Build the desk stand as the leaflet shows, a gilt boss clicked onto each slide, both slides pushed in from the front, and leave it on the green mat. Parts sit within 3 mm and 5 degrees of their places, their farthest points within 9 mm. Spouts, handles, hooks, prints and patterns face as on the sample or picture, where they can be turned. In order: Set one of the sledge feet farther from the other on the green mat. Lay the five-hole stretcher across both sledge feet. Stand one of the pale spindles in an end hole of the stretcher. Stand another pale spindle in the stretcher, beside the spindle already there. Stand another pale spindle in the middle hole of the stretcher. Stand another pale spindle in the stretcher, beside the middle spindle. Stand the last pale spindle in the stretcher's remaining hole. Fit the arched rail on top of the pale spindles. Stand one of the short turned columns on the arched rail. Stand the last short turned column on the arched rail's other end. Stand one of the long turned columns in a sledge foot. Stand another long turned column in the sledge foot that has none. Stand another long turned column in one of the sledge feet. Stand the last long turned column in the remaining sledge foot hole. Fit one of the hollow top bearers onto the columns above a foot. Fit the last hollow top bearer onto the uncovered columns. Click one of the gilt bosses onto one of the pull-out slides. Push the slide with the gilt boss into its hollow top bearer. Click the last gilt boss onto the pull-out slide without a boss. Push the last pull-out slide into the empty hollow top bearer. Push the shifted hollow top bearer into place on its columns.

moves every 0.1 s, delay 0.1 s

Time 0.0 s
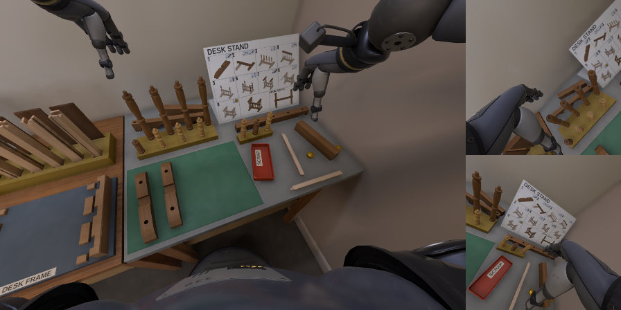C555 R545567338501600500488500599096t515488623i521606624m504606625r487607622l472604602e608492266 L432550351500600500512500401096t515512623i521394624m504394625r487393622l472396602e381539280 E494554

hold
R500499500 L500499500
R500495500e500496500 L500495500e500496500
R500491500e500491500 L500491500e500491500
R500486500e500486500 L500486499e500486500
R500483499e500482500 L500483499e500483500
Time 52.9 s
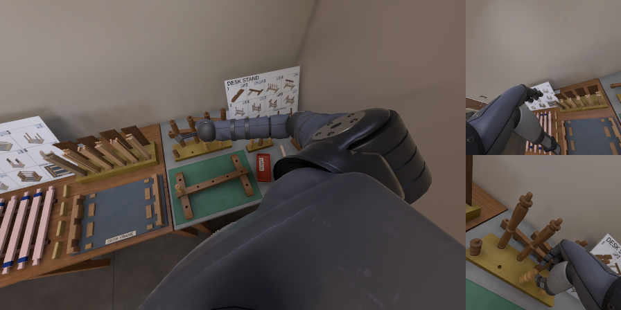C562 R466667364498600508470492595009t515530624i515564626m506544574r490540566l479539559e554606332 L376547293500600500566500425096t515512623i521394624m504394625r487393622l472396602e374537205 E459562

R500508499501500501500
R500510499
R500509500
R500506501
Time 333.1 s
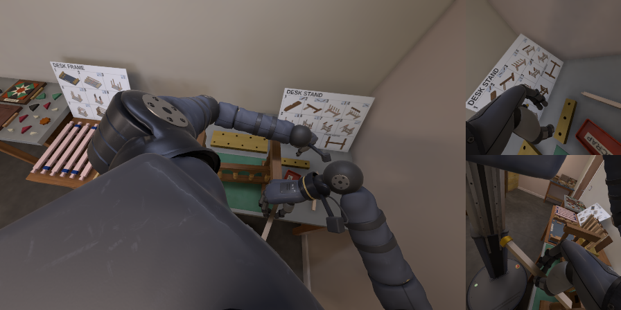C561 R529631272491595471403498525010t516527625i524554625m507549624r490543556l478542551e588611214 L575660342502600501425502433038t515480624i523427625m507426625r490460566l478461559e478602344 E554561

hold
R499499502500497501500
R499499505501494502500
R499499507501493502500e501494511
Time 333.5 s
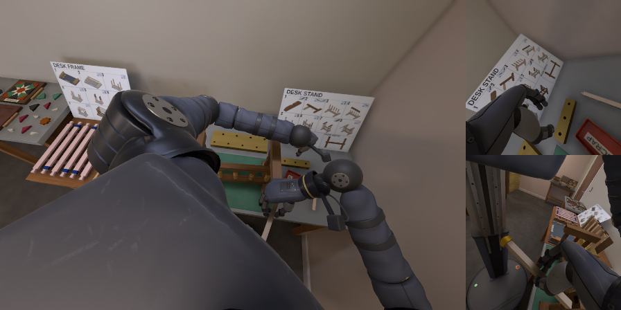C561 R528631272490595471403497523010t516527625i524554625m507549624r490543556l478542551e588611215 L575660342502600501425502433038t515480624i523427625m507426625r490460566l478461559e478602344 E554561

R499499507501494502500e503492512
R499499505500496501500e505492509 L500500500
R499499503e505493505
R499498501t499510498e504495503
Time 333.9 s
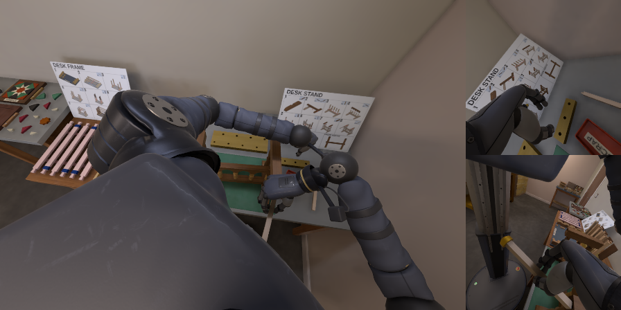C561 R528631275491595471401495515010t516527625i524554625m507549624r490543556l478542551e589607220 L575660342502600501425502433038t515480624i523427625m507426625r490460566l478461559e478602344 E554561

R498497500
R498497500
R498498500501499500500
R500500499503497500500
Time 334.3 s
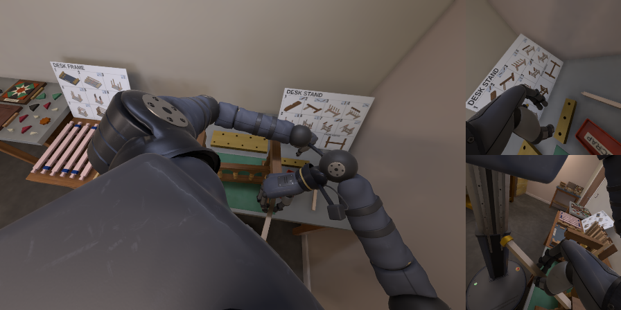C561 R527630275491595471401495515010t516527625i524554625m507549624r490543556l478542551e589607221 L575660342502600501425502433038t515480624i523427625m507426625r490460566l478461559e478602344 E554561

R502503498506494500500
R505506497508492499500
R507507496509491499500
R508508497510490499500
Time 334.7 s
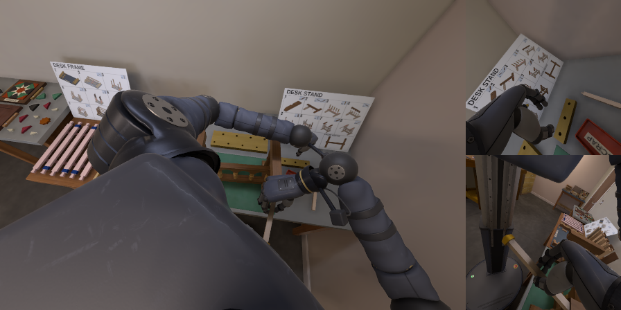C561 R529631275494598480400495506010t516526625i524554625m507549624r490543556l478542551e590607220 L575660342502600501425502433038t515480624i523427625m507426625r490460566l478461559e478602344 E554561

R508508497511490499500
R508508497510490499500
R508508497509491499500
R506506499506494500500
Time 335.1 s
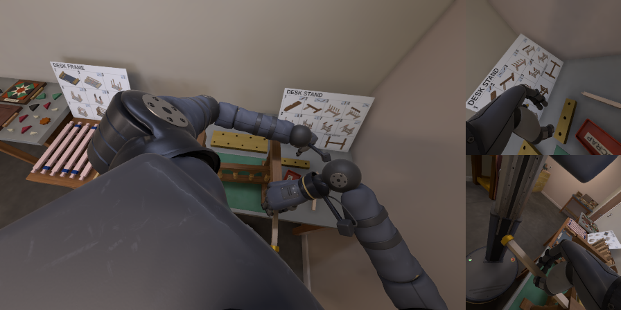C561 R532635274497600494401496490010t516526625i524554625m507549624r490543556l478542551e592607216 L575660342502600501425502433038t515480624i523427625m507426625r490460566l478461559e478602344 E554561

R505504500503497500500
R503502500
R501501500
hold
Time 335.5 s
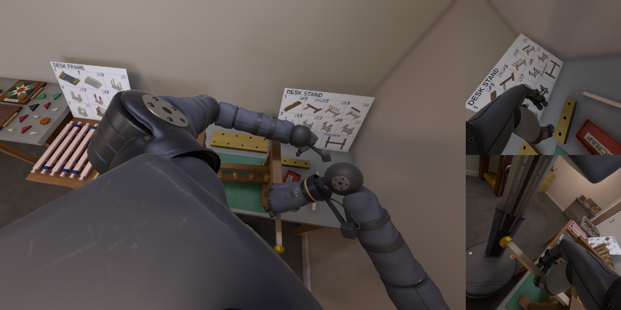C561 R534637274497600498401497486010t516526625i523554625m507549624r490543556l478542551e593607214 L575660342502600501425502433038t515480624i523427625m507426625r490460566l478461559e478602344 E554561

hold
R500500503
R500500506
R501500512
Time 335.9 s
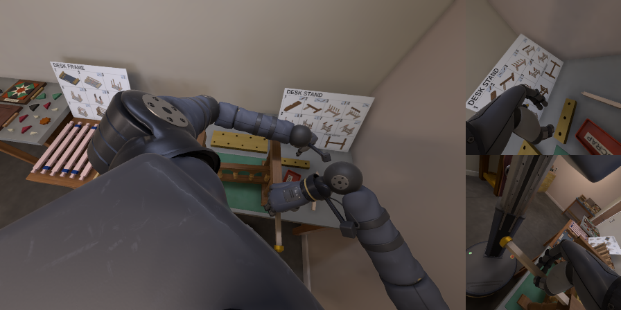C561 R534637275497600498401497486010t516526625i523554625m507549624r490543556l478542551e593607214 L575660342502600501425502433038t515480624i523427625m507426625r490460566l478461559e478602344 E554561

R502499517
R502499521
R502500522
R502500521
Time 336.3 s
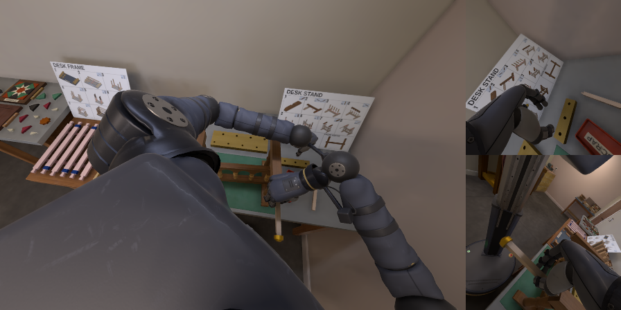C561 R535637282497600497401497486010t516526625i523554625m507549624r490543556l478542551e591606220 L575660342502600501425502433038t515480624i523427625m507426625r490460566l478461559e478602344 E554561

R502500519
R501500514
R501500509t499507498i500498499m499496498
Rt500503500i500499500m500499500
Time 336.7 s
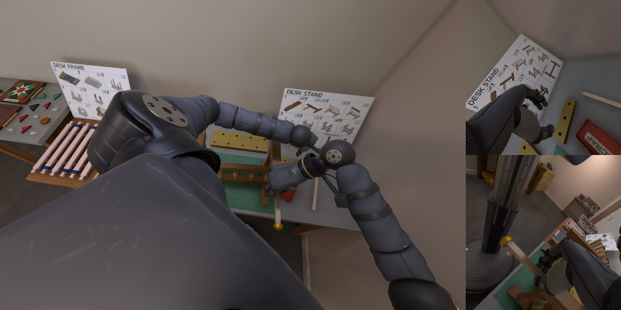C561 R535637289497600497401497486010t516526625i524554625m507549624r490543556l478542551e589603227 L575660342502600501425502433038t515480624i523427625m507426625r490460566l478461559e478602344 E554561

Rt500499500i500501500m500501500
R500501500t500498500i500502500m500502500
Rt500497500i500504500m500503500
Rt500496500i500505500m500504500
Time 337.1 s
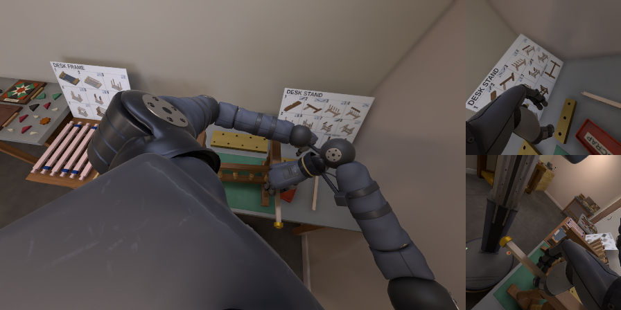C561 R536637290497600498401497486014t516524625i524556625m507551624r490543556l478542551e589603227 L575660342502600501425502433038t515480624i523427625m507426625r490460566l478461559e478602344 E554561

Rt500494499i500512500m501516500r500498504l501498503
R500499500t499499499i500511500m500516501l501497505
Rt499503499r500498507l500499503
Rt499505500r500500504l500499505
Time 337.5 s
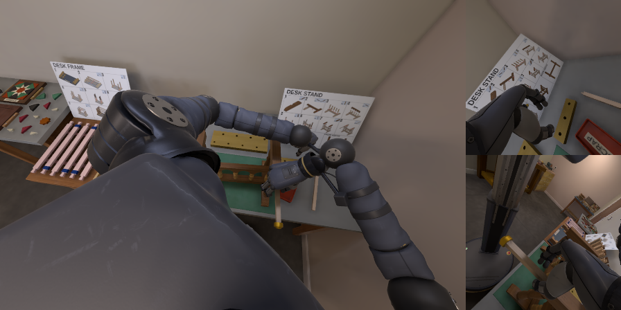C561 R536637290497600498401497486031t516520624i524567625m507566625r490541559l478540554e589603227 L575660342502600501425502433038t515480624i523427625m507426625r490460566l478461559e478602344 E554561

Rr500500502
Rr500500502l501499504
Rr500500502l501500502
Rr500500502
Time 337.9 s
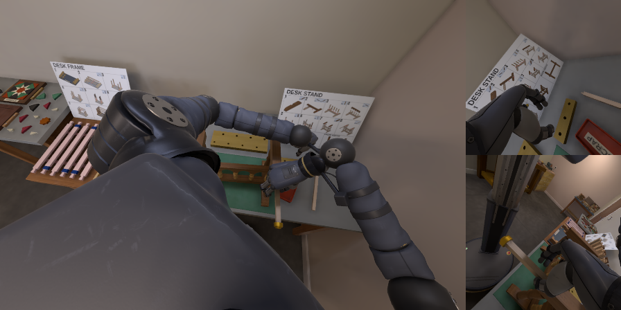C561 R536637290497600498401497486029t515525624i524569625m507568625r490541564l478539559e589603227 L575660342502600501425502433038t515480624i523427625m507426625r490460566l478461559e478602344 E554561

Rr500500502
hold
R500497500
R500492499
R501487495
R502486487
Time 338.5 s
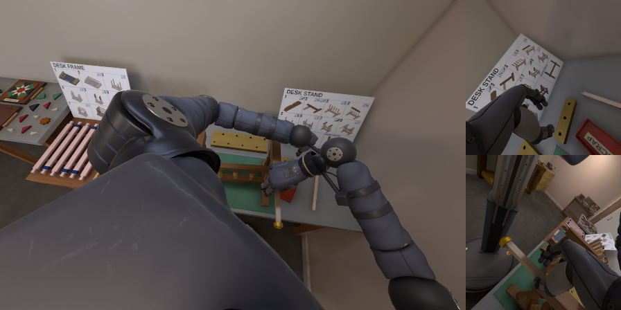C561 R536635290497600498401497486028t515525624i524569625m507568625r490541566l479539559e589603227 L575660342502600501425502433038t515480624i523427625m507426625r490460566l478461559e478602344 E554561

R503489472
R505494458
R506498449
R506500446
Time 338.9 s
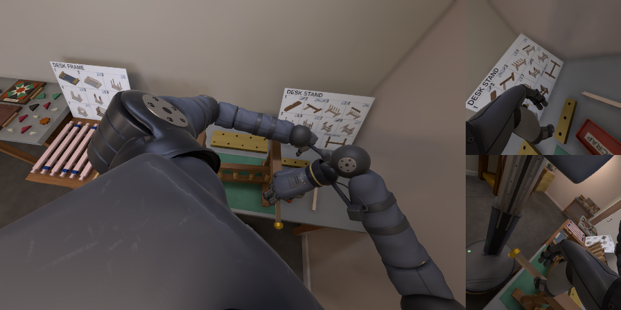C561 R537631279497600498401497486028t515525624i524569625m507569625r490541566l479539559e594604219 L575660342502600501425502433038t515480624i523427625m507426625r490460566l478461559e478602344 E554561

R505503450
R504506458
R502511473
R501515487
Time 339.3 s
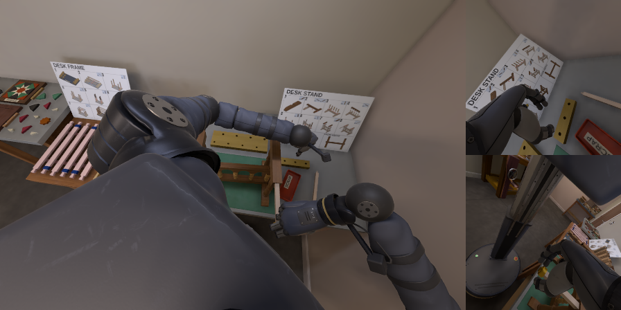C561 R539632259497600498401497486028t515525624i524569625m507569625r490541566l479539559e598606200 L575660342502600501425502433038t515480624i523427625m507426625r490460566l478461559e478602344 E554561

R501513501
R501508510
R501504517
R502501521
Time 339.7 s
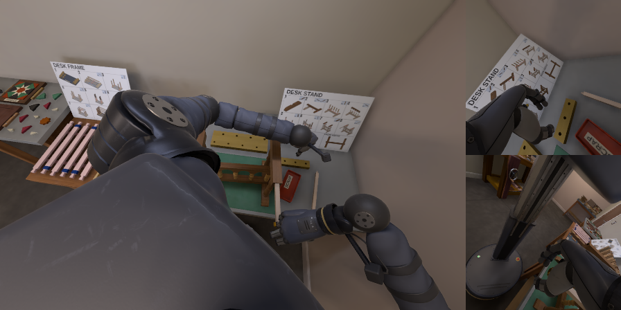C561 R540637257497600498401497486028t515525624i524569625m507569625r490541566l479539559e598607197 L575660342502600501425502433038t515480624i523427625m507426625r490460566l478461559e478602344 E554561

R503500524m499500500
R503500526
R502500527
R502500527
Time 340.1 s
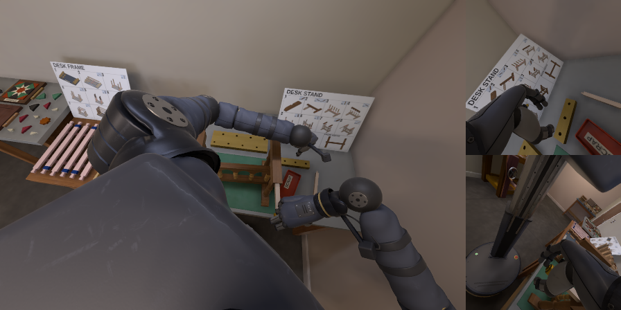C561 R541637267497600497401497486028t515525624i524569625m506569625r490541566l479539559e596606205 L575660342502600501425502433038t515480624i523427625m507426625r490460566l478461559e478602344 E554561

R502500527
R502500526
R502499525
R502499523
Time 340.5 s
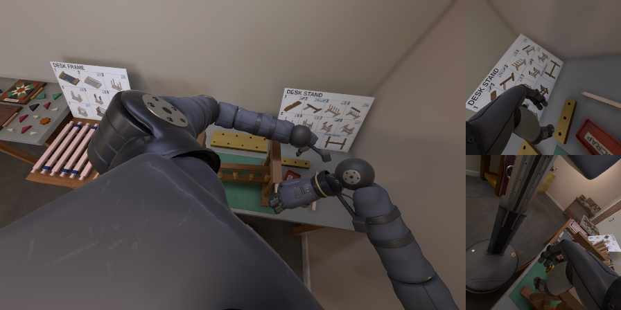C561 R542637278497600497401497486028t515525624i524569625m506569625r490541566l479539559e594605215 L575660342502600501425502433038t515480624i523427625m507426625r490460566l478461559e478602344 E554561

R502500519
R502500513
R501500508
R501500505
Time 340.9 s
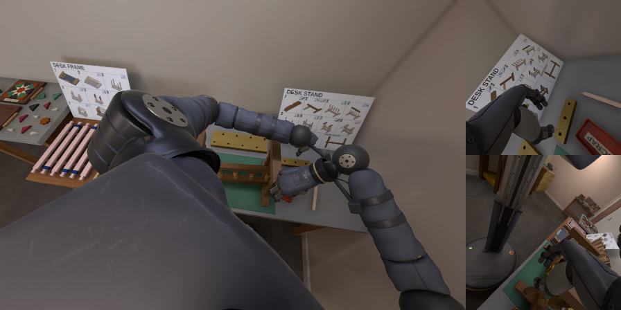C561 R542637286497600497401497486028t515525624i524569625m506569625r490541566l479539559e592603222 L575660342502600501425502433038t515480624i523427625m507426625r490460566l478461559e478602344 E554561

R500500503
hold
hold
R500500500
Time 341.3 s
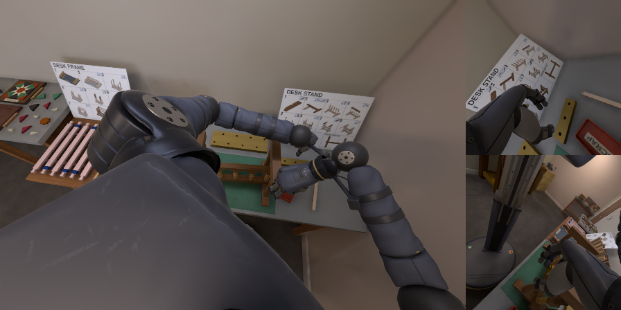C561 R543637288497600498401497486028t515525624i524569625m506569625r490541566l479539559e592603223 L575660342502600501425502433038t515480624i523427625m507426625r490460566l478461559e478602344 E554561

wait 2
R500499498
R500498495
R500494493
R500488492
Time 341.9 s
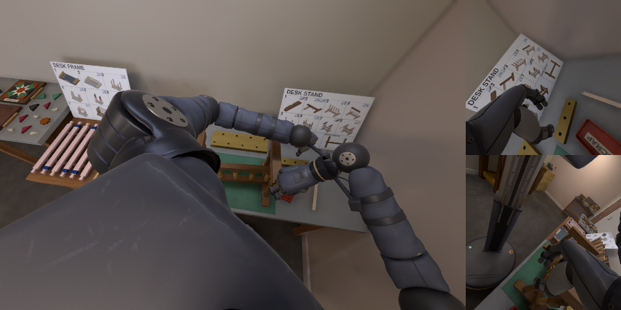C561 R543637287497600497401497486028t515525624i524569625m506569625r490541566l479539559e592603223 L575660342502600501425502433038t515480624i523427625m507426625r490460566l478461559e478602344 E554561

R504480489
R509474486e517486492
R514473481e523480487
R516475479e521482484
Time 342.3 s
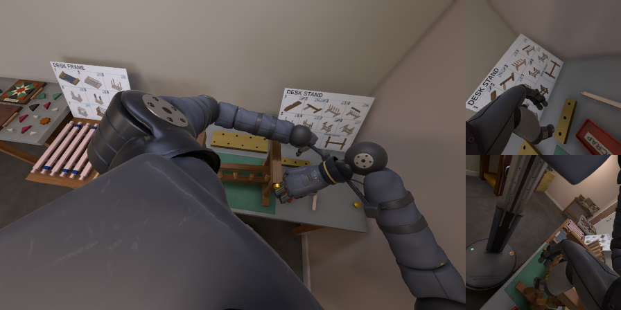C561 R545627282497600498401497486028t515525624i524569625m506569625r490541566l479539559e596600220 L576660342502600501425502433038t515480624i523427625m507426625r490460566l478461559e478602344 E554561

R513481482
R508488488
R503495495
R500499499
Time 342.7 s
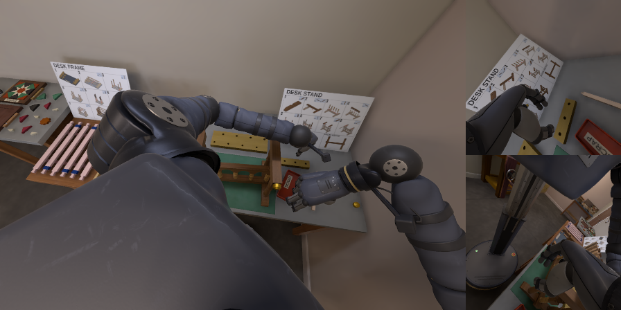C561 R550621275497600498401497486028t515525624i524569625m506569625r490541566l479539559e603595215 L575660342501600501425502433038t515480624i523427625m507426625r490460566l478461559e478602344 E554561

hold
hold
B500500499
B500500492
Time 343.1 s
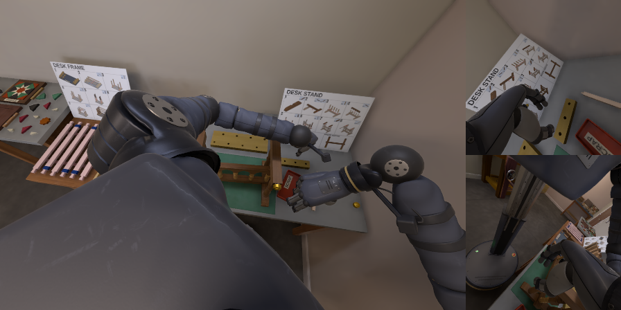C561 R550621275497600498401497486028t515525624i524569625m506569625r490541566l479539559e603595214 L575660342502600501425502433038t515480624i523427625m507426625r490460566l478461559e478602344 E554561

B500500479
B500500463
R502500499 L502500498 B500500450
R502500498500501500500 B500500439
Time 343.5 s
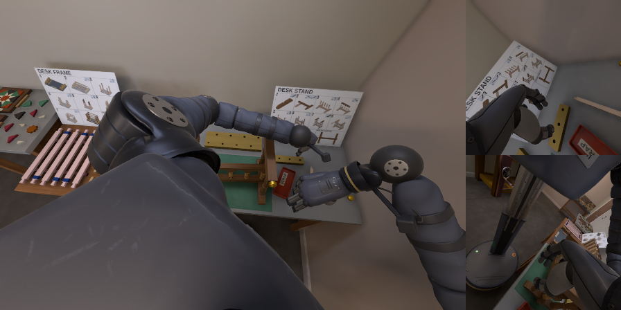C561 R550621275497600497401497486028t515525624i524569625m506569625r490541566l479539559e604595216 L576660342502600501425502433038t515480624i523427625m507426625r490460566l478461559e476602343 E554561

B500500431
B500500427
R500500499 B500500426
B500500428
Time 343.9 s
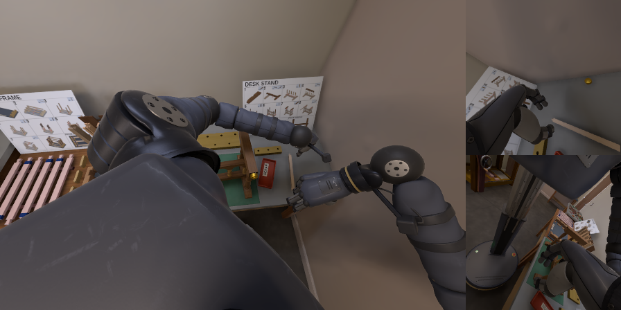C561 R550621275497600498401497487028t515525624i524569625m506569625r490541566l479539559e603595217 L576660342501600501425502433038t515480624i523427625m507426625r490460566l478461559e474602343 E554561

B500500433
B500500442
B500500454
B500500467
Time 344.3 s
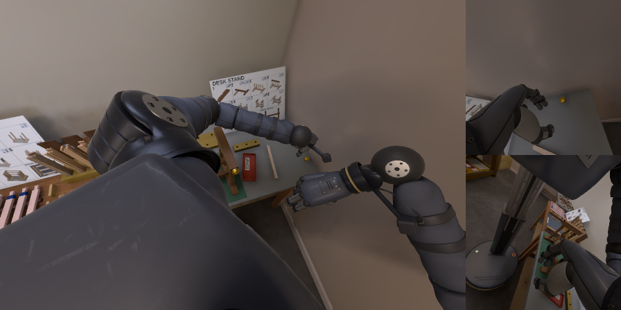C561 R550621275497600498401497487028t515525624i524569625m506569625r490541566l479539559e603595216 L576660342501600501425502433038t515480624i523427625m507426625r490460566l478461559e476602344 E554561

R498499501 B500500482
L498500501
R499500502500499500500 L498500502
R499500501
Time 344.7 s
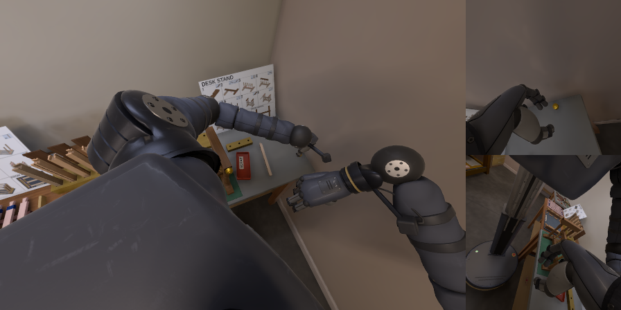C561 R550621275497600498401497487028t515525624i524569625m506569625r490541566l479539559e603595214 L575660342501600501425502433038t515480624i523427625m507426625r490460566l478461559e478602344 E554561

hold
hold
hold
L501499500500498500500
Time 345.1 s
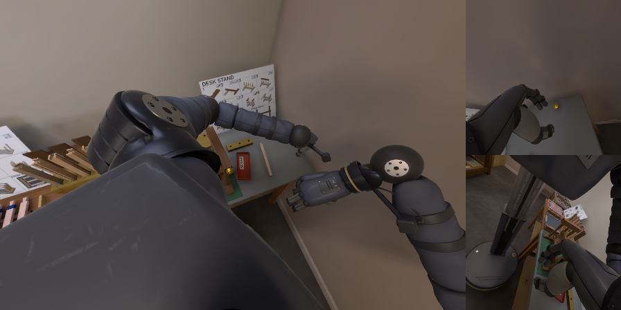C561 R550621275497600498401497486028t515525624i524569625m506569625r490541566l479539559e603595214 L575660342502600501425502433038t515480624i523427625m507426625r490460566l478461559e478602344 E554561

L502499500500494499500
L504498501500489498500
L506498502499485498500
L507500504499483498500
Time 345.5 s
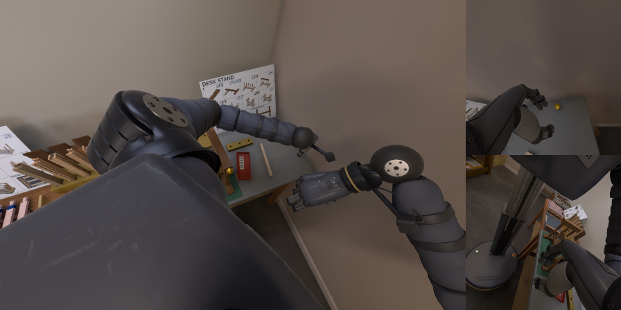C561 R550621275497600498401497486028t515525624i524569625m506569625r490541566l479539559e603595214 L577660342503600501434503425038t515480624i523427625m507426625r490460566l478461559e479603342 E554561

L507504507500482497500
L507508510500482496500
L508512514500482496500
L508518518499482496500
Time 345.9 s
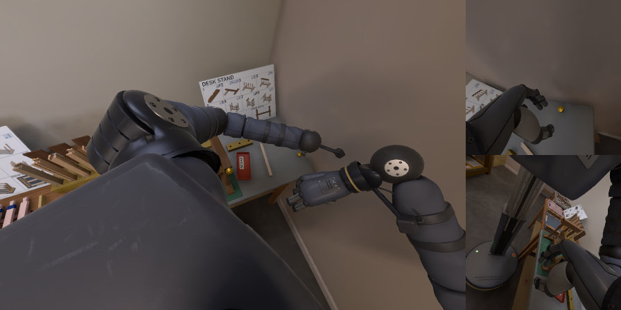C561 R550621275497600498401497486028t515525624i524569625m506569625r490541566l479539559e603595214 L580662346508600501455505411038t515480624i523427625m507426625r490460566l478461559e484607338 E554561

L509525521499482495500e516507487
L510534523499482493500e518507486
L511540522499484492500
L511543517497486491500
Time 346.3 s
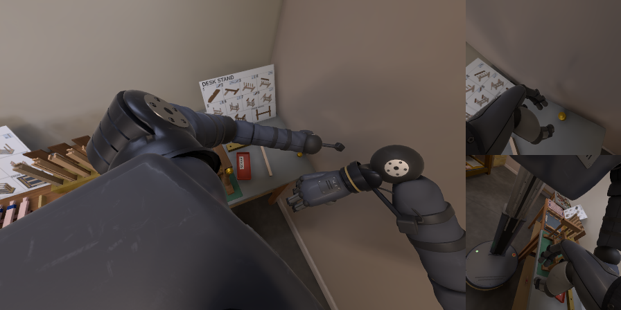C561 R550621275497600498401497486028t515525624i524569625m506569625r490541566l479539559e603595214 L584674355515599503481505402038t515480624i523427625m507426625r490460566l478461559e491611332 E554561

L511543511497488491500
L509533505497491493500
L506521501498495495500
L503509500
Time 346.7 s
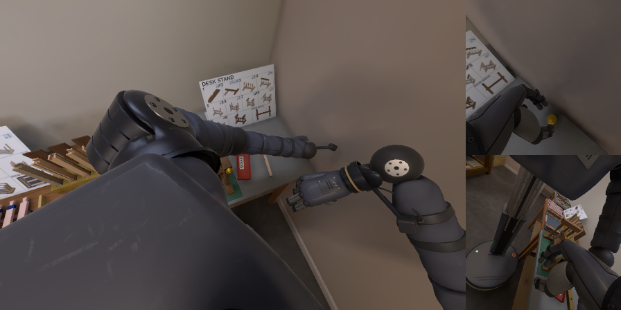C561 R550620275497600498401497486028t515525624i524569625m506569625r490541566l479539559e603595214 L589690359526597501497502400038t515480624i523427625m507426625r490460566l478461559e500614323 E554561

L500503500500499499500
L500500500
hold
hold
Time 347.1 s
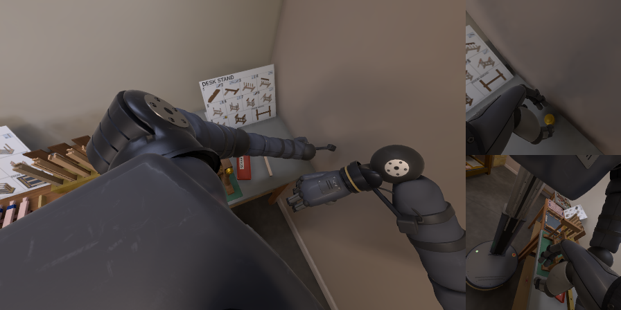C561 R550620275497600498401497486028t515525624i524569625m506569625r490541566l479539559e603595214 L589691359527596501498502400038t515480624i523427625m507426625r490460566l478461559e502614321 E554561

hold
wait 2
Le501494507
Le502490513
Le504489513
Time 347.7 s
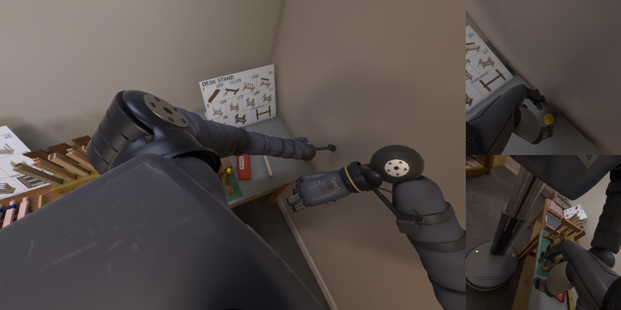C561 R550621275497600498401497486028t515525624i524569625m506569625r490541566l479539559e603595214 L590691359527596502498502400038t515480624i523427625m507426625r490460566l478461559e502613323 E554561

Le504489512
Le505488512
Le505488511
Le505490508
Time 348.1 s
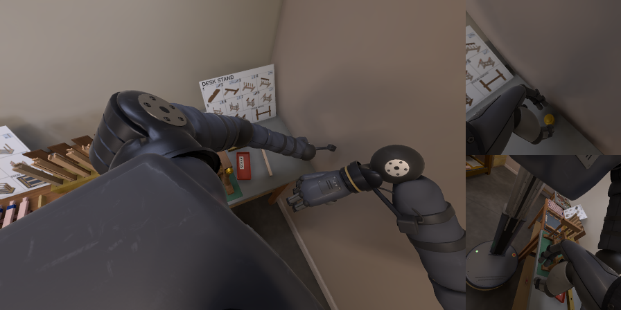C561 R550620275497600498401497486028t515525624i524569625m506569625r490541566l479539559e603595214 L589691359527596502498502400038t515480624i523427625m507426625r490460566l478461559e504608328 E554561

hold
hold
hold
L500502501
L500504501500500499500
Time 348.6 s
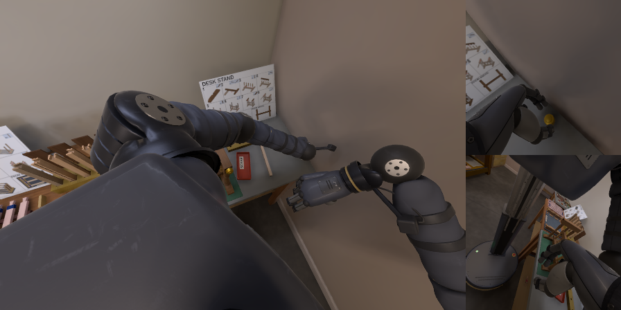C561 R550620275497600498401497486028t515525624i524569625m506569625r490541566l479539559e603595214 L589691359527596501498502400038t515480624i523427625m507426625r490460566l478461559e505606330 E554561

L500508500
L499511500
L499512500
L500512500
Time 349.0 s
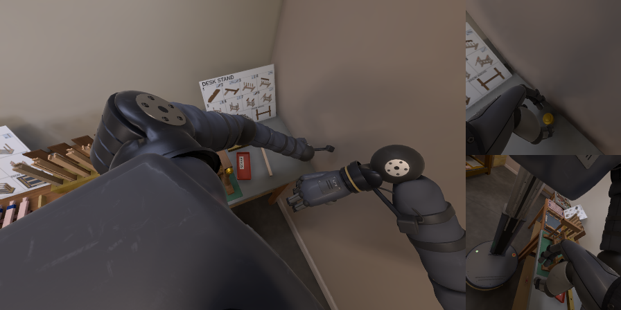C561 R550620275497600498401497486028t515525624i524569625m506569625r490541566l479539559e603595214 L589695360528596501498502400038t515480624i523427625m507426625r490460566l478461559e507607327 E554561

L500509500
L500505500
L500502500
hold
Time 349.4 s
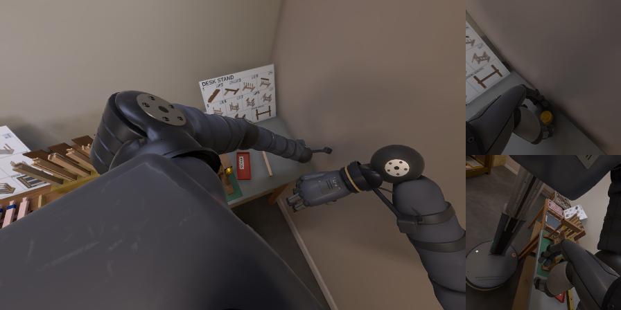C561 R550620275497600498401497486028t515525624i524569625m506569625r490541566l479539559e603595214 L589698360528596501498502400038t515480624i523427625m507427625r490460566l478461559e509608325 E554561

hold
Lt500495500i500503500m500503501
Li500504500m500504501
Lt500495500i500504500
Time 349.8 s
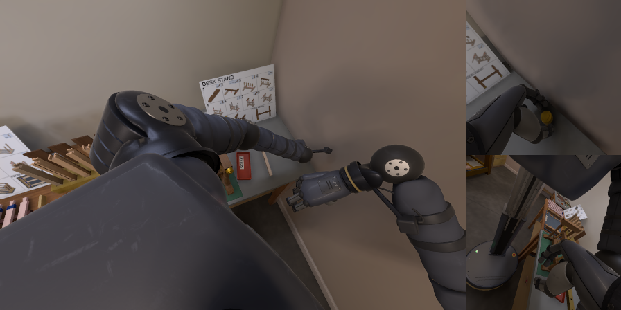C561 R550620275497600498401497486028t515525624i524569625m506569625r490541566l479539559e603595214 L589698360528596502498502400035t515478624i523428625m507428625r490460566l478461559e509608325 E554561

Lt500496500i500504500m500505500
Lt500496500i500504500m499506500
Lt500496500i500504500
Lt499496500i500504500m500505500
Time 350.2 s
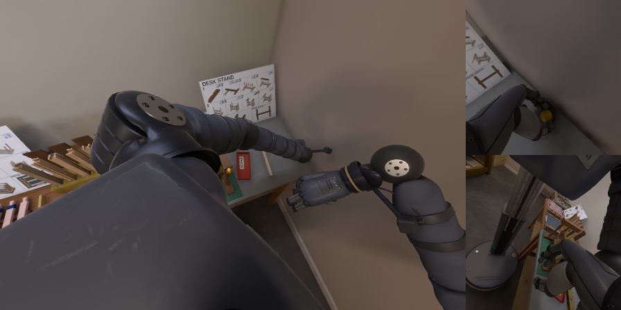C561 R550620275497600498401497486028t515525624i524569625m506569625r490541566l479539559e603595214 L589698360528596502498503400024t516472624i523434625m507432625r490460566l478461559e509608325 E554561

Lt499496500i500504500m500505500
Lt500501500i500502500m500501500
Lt500496499m500502499
Lt501491497i500503499m499504498r500500497l501500498
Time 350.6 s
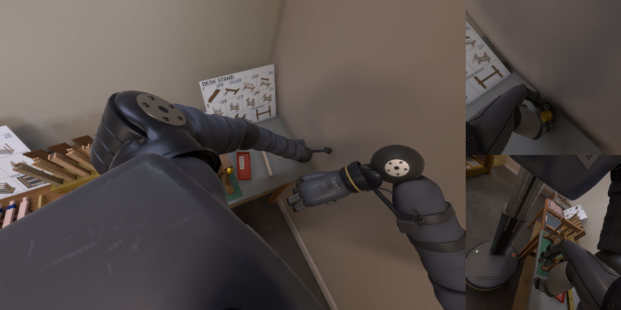C561 R550620275497600498401497486028t515525624i524569625m506569625r490541566l479539559e603595214 L589698360528596502498503400022t515472625i524436626m507434626r490460566l478461559e509608325 E554561

hold
Lt501491498i499504499m500505499r500500497l501499497
Lm500505499r500500497
Ll500500498
